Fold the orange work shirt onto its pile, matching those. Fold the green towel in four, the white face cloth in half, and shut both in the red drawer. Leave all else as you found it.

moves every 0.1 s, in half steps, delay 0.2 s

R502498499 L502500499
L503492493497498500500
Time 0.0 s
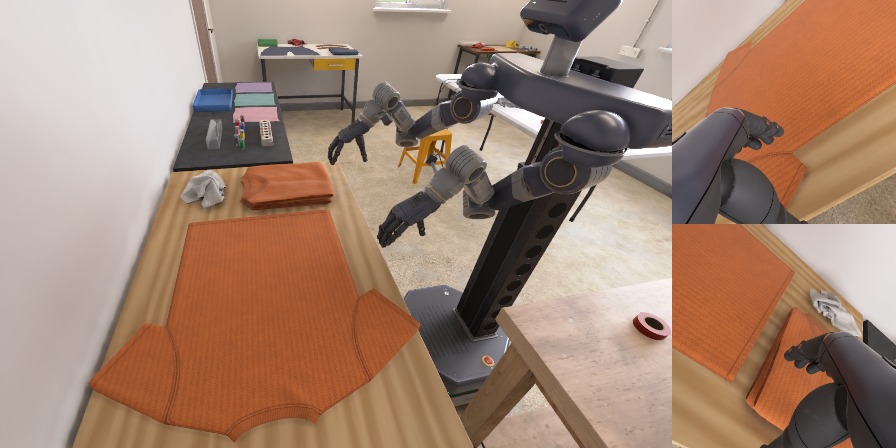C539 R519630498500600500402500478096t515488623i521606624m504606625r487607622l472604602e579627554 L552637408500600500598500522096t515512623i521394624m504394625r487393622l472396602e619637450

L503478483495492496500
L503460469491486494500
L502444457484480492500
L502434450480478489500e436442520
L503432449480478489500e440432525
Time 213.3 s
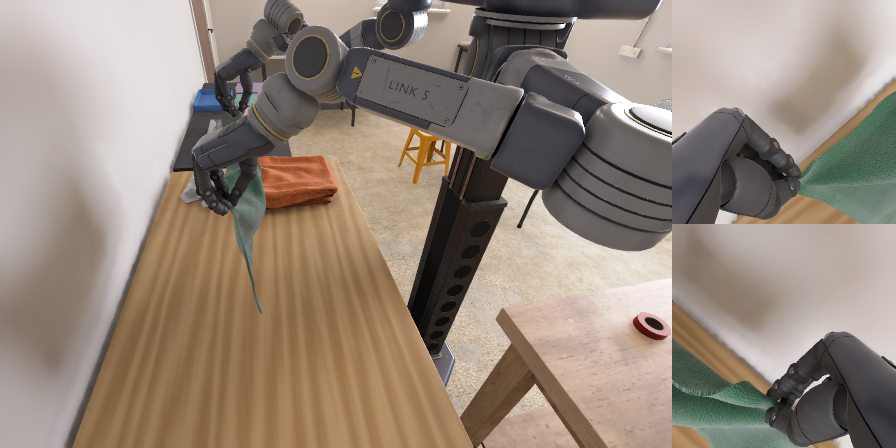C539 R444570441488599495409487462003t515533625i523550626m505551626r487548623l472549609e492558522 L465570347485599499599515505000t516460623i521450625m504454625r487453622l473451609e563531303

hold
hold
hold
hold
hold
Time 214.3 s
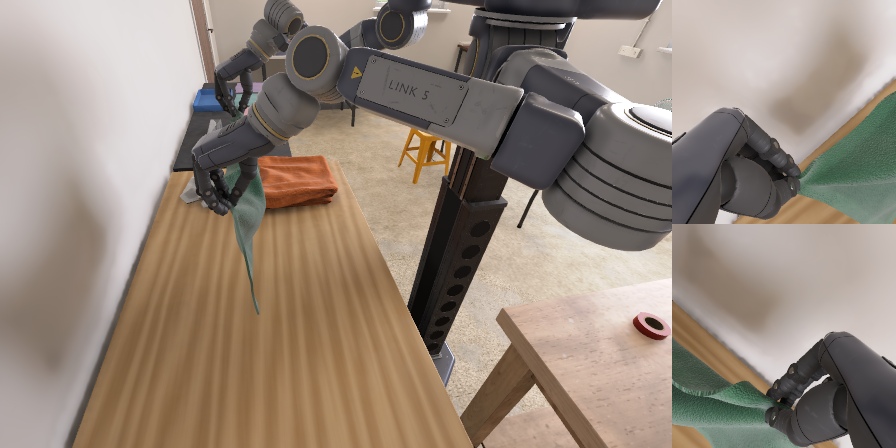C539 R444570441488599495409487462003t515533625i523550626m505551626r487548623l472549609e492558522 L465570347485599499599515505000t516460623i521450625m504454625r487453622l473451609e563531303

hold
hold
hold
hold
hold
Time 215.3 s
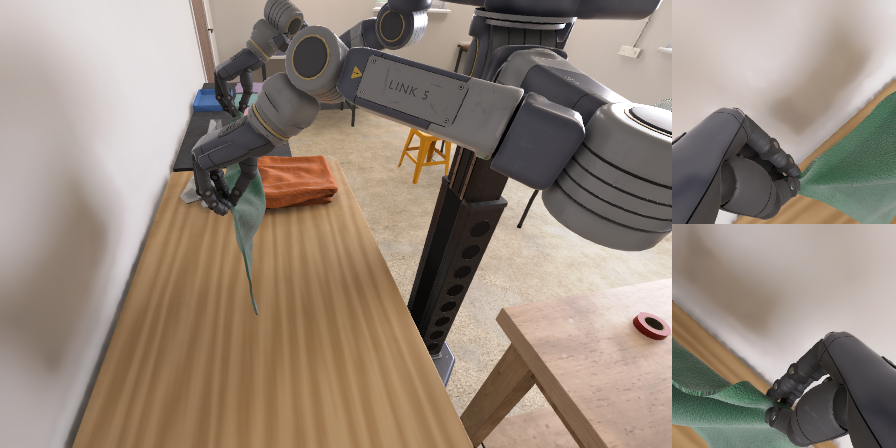C539 R444570441488599495409487462003t515533625i523550626m505551626r487548623l472549609e492558522 L465570347485599499599515505000t516460623i521450625m504454625r487453622l473451609e563531303

hold
hold
R495504506 L497502500
R486510512498502501500 L489508498500498500500
R477518519 L480516497
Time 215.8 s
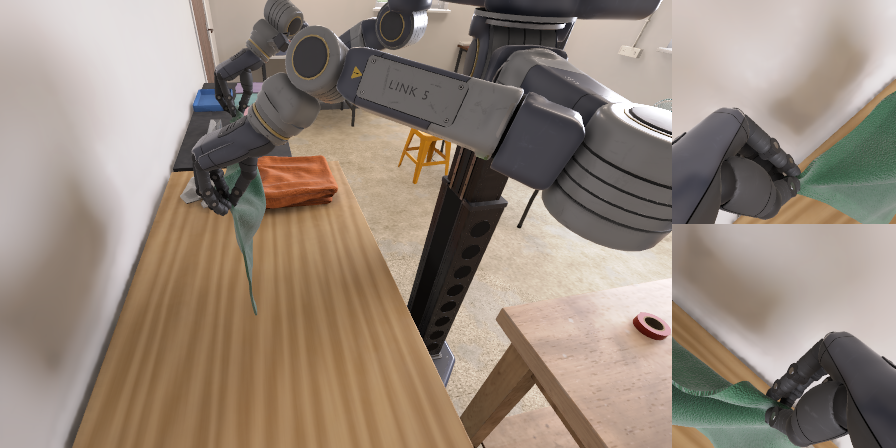C539 R443570441488599495409487461003t515533625i523550626m505551626r487548623l472549609e492558523 L465570347485599499599515505000t516460623i521450625m504454625r487453622l473451609e563531303

R467524523500504500500 L473522497500498500500
R463528524 L469524495
R463530521501502502500 L469526495500498500500e472508505
R463530516501502502500 L470526492500496500500
R465532513500504500500 L468526493
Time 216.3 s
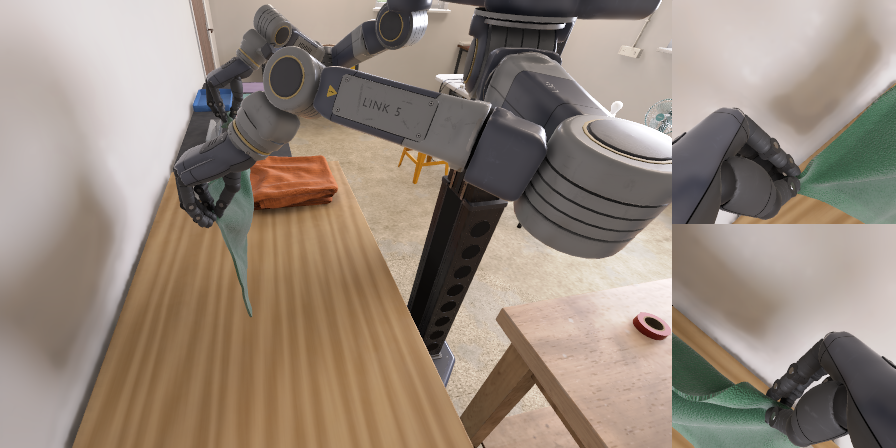C539 R434577446487599495408486464003t515533625i523550626m505551626r487548623l472549609e496562524 L457577345486599499599514507000t516460623i521450625m504454625r487453622l473451609e557534304

R465534510 L468528493498496501500
R464534508498504501500e499506496 L468528493
R464534508 L468530493500496500500
R466534507501504502500 L469530495500496500500
R467536506501504502500 L469530495e471512511
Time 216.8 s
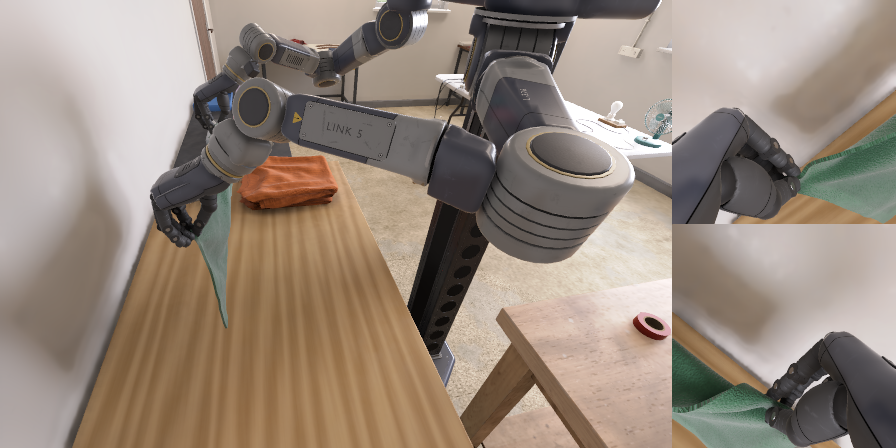C539 R424586449487599495407487467003t515533625i523550626m505551626r487548623l472549609e497564523 L448584343486599498599514509000t516460623i521450625m504454625r487453622l473451609e551538306

R469536505 L471530494498496501500e475512510
R474530501500504500500 L475524493e478514511
R480524499 L479518495501498502500e480510509
R486516500 L486512498501498502500
R493508500 L494508499
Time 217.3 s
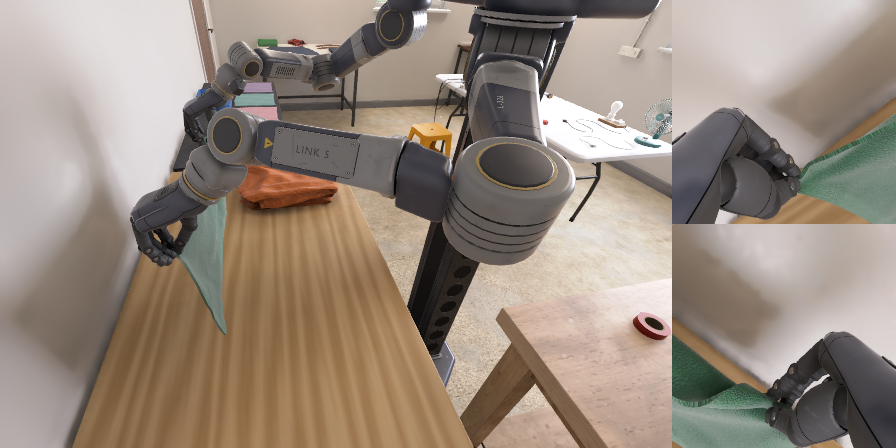C539 R415596449488599496406487470003t515533625i523550626m505551626r487548623l472549609e495566520 L439593341486599498598514512000t517460623i521450625m504454625r487453622l473451609e543542309

R498502501 L500502500
hold
hold
hold
hold
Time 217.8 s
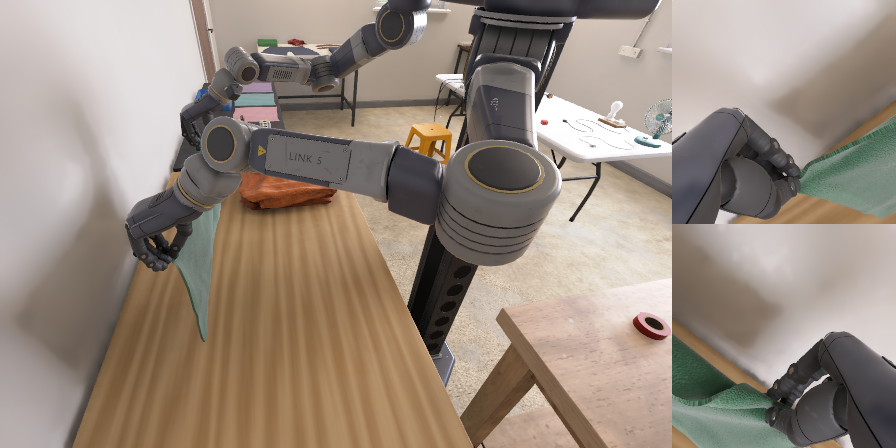C539 R413598449487599496406487470003t515533625i523550626m505551626r487548623l472549609e495566519 L438594341486599498598514513000t517460623i521450625m504454625r487453622l473451609e542543309

L500498500
hold
hold
hold
hold
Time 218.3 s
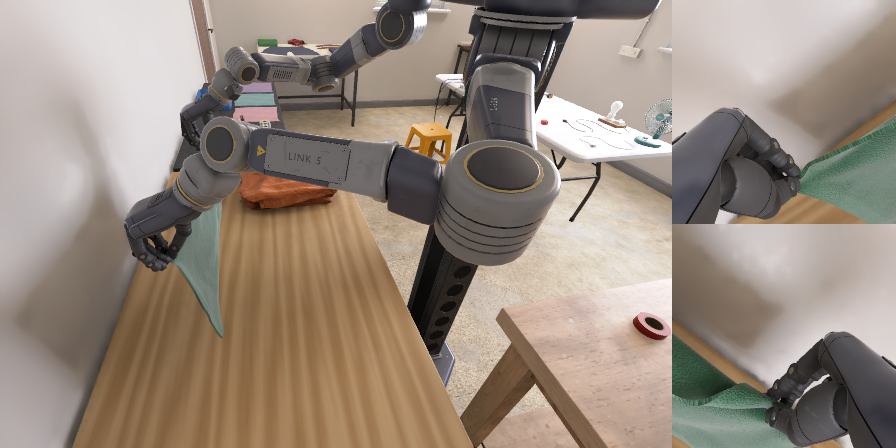C539 R413598449487599496406487470003t515533625i523550626m505551626r487548623l472549609e495566519 L438594341486599498598514513000t517460623i521450625m504454625r487453622l473451609e542543309

hold
hold
L503498500
hold
hold
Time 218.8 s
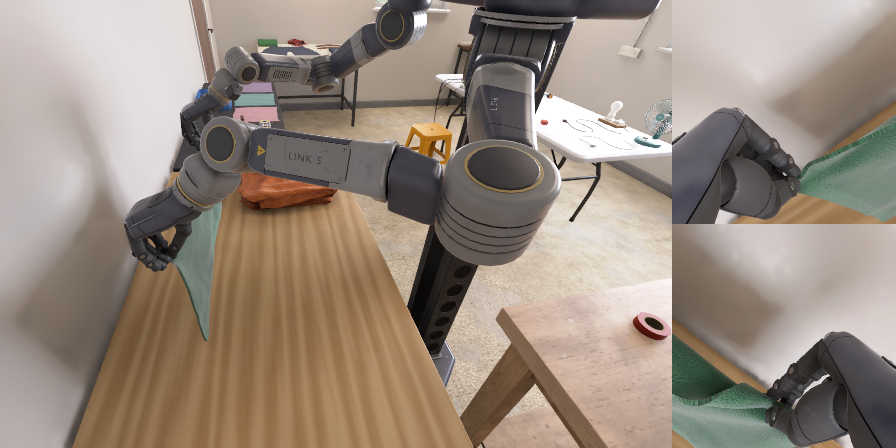C539 R413598449487599496406487470003t515533625i523550626m505551626r487548623l472549609e495566519 L438594341486599498598514513000t517460623i521450625m504454625r487453622l473451609e542543309

hold
hold
hold
hold
hold
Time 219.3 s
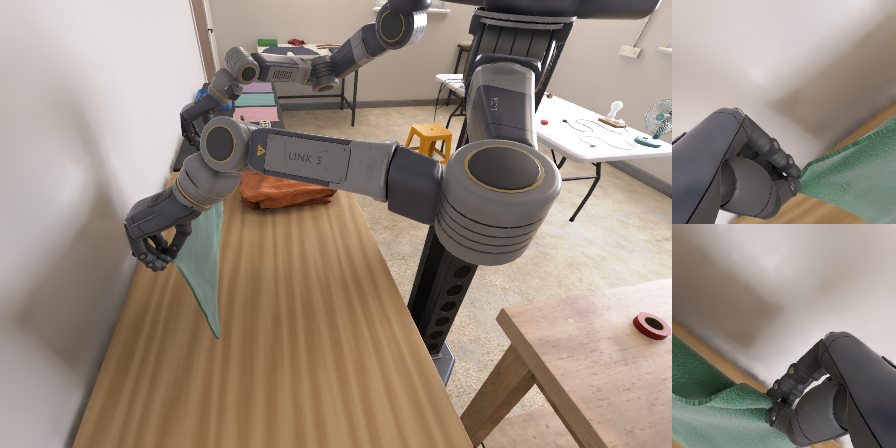C539 R413598449487599496406487470003t515533625i523550626m505551626r487548623l472549609e495566519 L438594341486599498598514513000t517460623i521450625m504454625r487453622l473451609e542543309

hold
hold
hold
hold
hold
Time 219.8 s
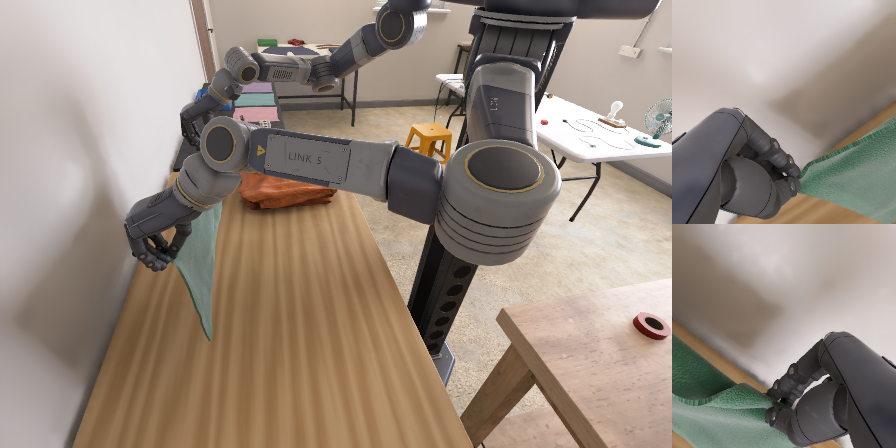C539 R413598449487599496406487470003t515533625i523550626m505551626r487548623l472549609e495566519 L438594341486599498598514513000t517460623i521450625m504454625r487453622l473451609e542543309

hold
hold
hold
hold
hold
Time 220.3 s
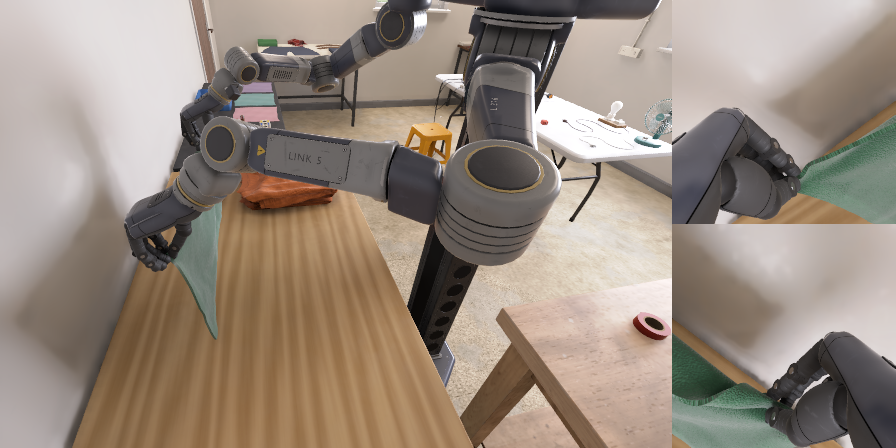C539 R413598449487599496406487470003t515533625i523550626m505551626r487548623l472549609e495566519 L438594341486599498598514513000t517460623i521450625m504454625r487453622l473451609e542543309

hold
hold
hold
hold
hold
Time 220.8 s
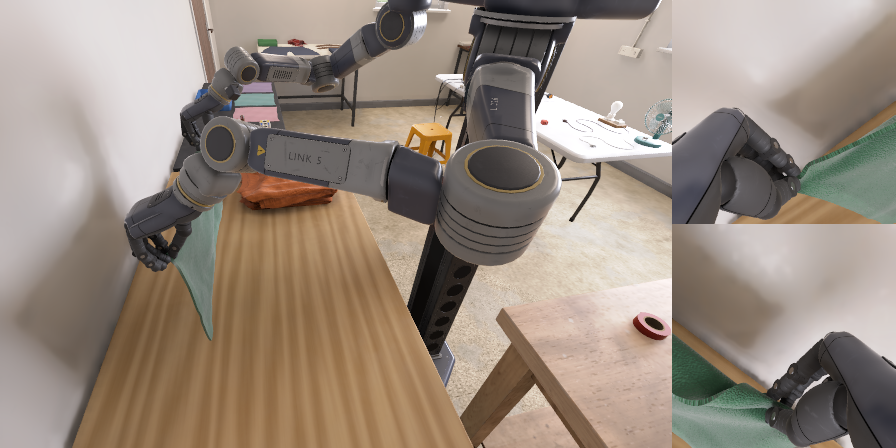C539 R413598449487599496406487470003t515533625i523550626m505551626r487548623l472549609e495566519 L438594341486599498598514513000t517460623i521450625m504454625r487453622l473451609e542543309

hold
hold
hold
hold
hold
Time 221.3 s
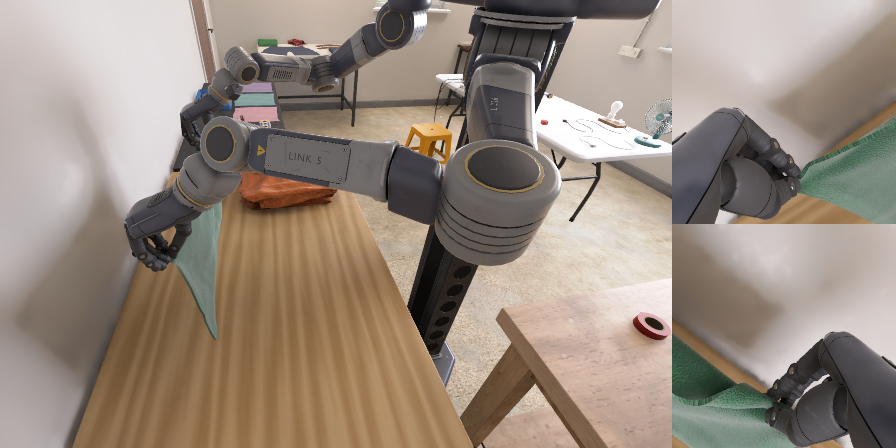C539 R413598449487599496406487470003t515533625i523550626m505551626r487548623l472549609e495566519 L438594341486599498598514513000t517460623i521450625m504454625r487453622l473451609e542543309

hold
hold
hold
hold
hold
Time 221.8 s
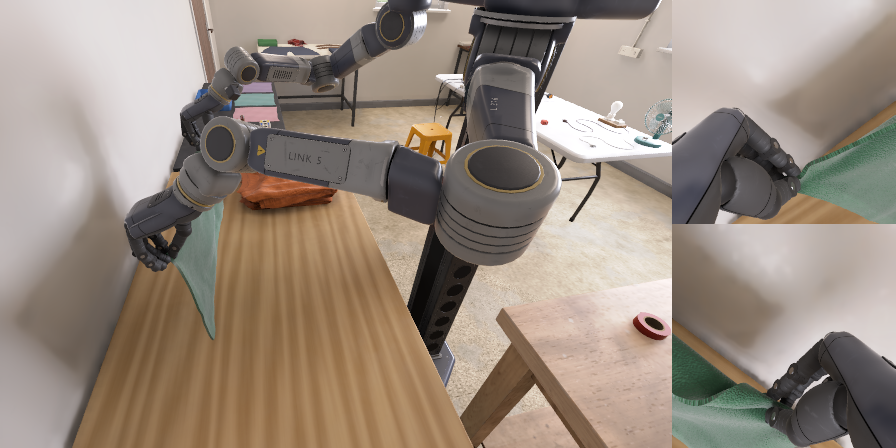C539 R413598449487599496406487470003t515533625i523550626m505551626r487548623l472549609e495566519 L438594341486599498598514513000t517460623i521450625m504454625r487453622l473451609e542543309

hold
hold
hold
R505508497 L504504495499500498500
R506518491 L506512488500500497500
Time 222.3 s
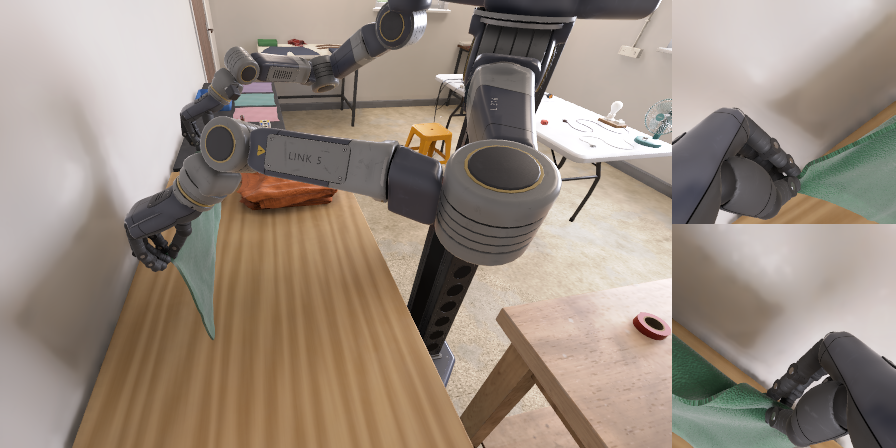C539 R413598449487599496406487470003t515533625i523550626m505551626r487548623l472549609e495566519 L438594341486599498598514513000t517460623i521450625m504454625r487453622l473451609e542543309

R509530481500500497500 L510524483500500497500
R512542479501500494500 L514532478499500496500
R515548480503500493500 L515538480501500494500
R518548485503500493500e500510486 L517540483501500494500
R523544491e507512493 L523538491501500494500
